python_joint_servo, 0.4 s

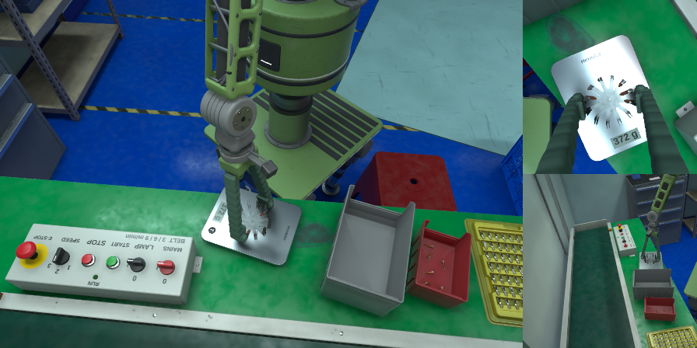R joints -29 54 105 30 17 80, 540 319 49, 1 18 -98, 98 18 5, 91. Torso joints 111. Camera 815 625 813, -41 -41 -82, -71 70 0
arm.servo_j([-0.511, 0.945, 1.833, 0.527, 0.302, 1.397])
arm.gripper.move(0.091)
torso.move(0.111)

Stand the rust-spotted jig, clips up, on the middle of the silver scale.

arm.servo_j([-0.511, 0.947, 1.832, 0.528, 0.301, 1.396])
arm.gripper.move(0.108)
